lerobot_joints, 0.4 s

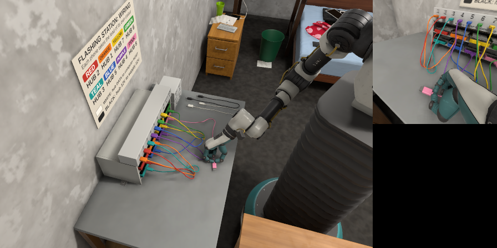R joints -22 21 100 -3 -35 73, 369 -354 796, 34 32 -88, 69 -72 0, 0, tips 18 36 105, 19 52 107, 6 43 68, -10 40 61, -21 40 55. Torso joints 438. Base. Camera 874 10 1768, -45 -47 -76, -72 69 0
{"j1.pos": -21.7, "j2.pos": 20.9, "j3.pos": 99.6, "j4.pos": -2.5, "j5.pos": -35.5, "j6.pos": 72.7, "grip.pos": 0, "thumb_x.pos": 18.1, "thumb_y.pos": 36.5, "thumb_z.pos": 105.4, "index_x.pos": 19.3, "index_y.pos": 51.8, "index_z.pos": 107.1, "middle_x.pos": 6.2, "middle_y.pos": 43.4, "middle_z.pos": 68.5, "ring_x.pos": -9.6, "ring_y.pos": 39.9, "ring_z.pos": 61.1, "little_x.pos": -20.6, "little_y.pos": 39.6, "little_z.pos": 55.2, "t1.pos": 438.1, "forward.pos": 0.0, "left.pos": 0.0, "turn_left.pos": 0.0}

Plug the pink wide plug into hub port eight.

{"j1.pos": -23.8, "j2.pos": 23.5, "j3.pos": 105.3, "j4.pos": -3.3, "j5.pos": -40.1, "j6.pos": 77.1, "grip.pos": 0, "thumb_x.pos": 19.9, "thumb_y.pos": 52.8, "thumb_z.pos": 96.6, "index_x.pos": 22.8, "index_y.pos": 36.1, "index_z.pos": 97.2, "middle_x.pos": 6.3, "middle_y.pos": 43.5, "middle_z.pos": 63.6, "ring_x.pos": -9.6, "ring_y.pos": 40.4, "ring_z.pos": 58.1, "little_x.pos": -20.7, "little_y.pos": 39.7, "little_z.pos": 52.6, "t1.pos": 438.0, "forward.pos": 0.0, "left.pos": 0.0, "turn_left.pos": 0.0}
